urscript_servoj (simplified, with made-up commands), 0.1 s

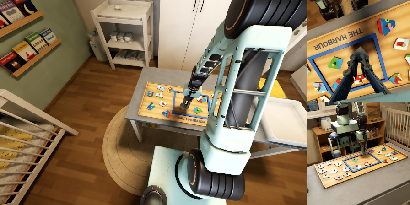R joints -4 34 -2 120 3 26 2, 445 13 77, 0 0 -100, 7 100 0, 10. Torso joints 363. Base. Camera -11 149 727, 54 11 -83, 20 -98 0
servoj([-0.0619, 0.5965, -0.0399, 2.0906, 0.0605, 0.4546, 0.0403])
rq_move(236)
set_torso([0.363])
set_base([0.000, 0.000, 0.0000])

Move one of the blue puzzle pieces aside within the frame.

servoj([-0.0778, 0.6053, -0.0834, 2.0954, 0.1068, 0.4473, 0.1436])
rq_move(255)
set_base([0.000, 0.000, -0.0002])
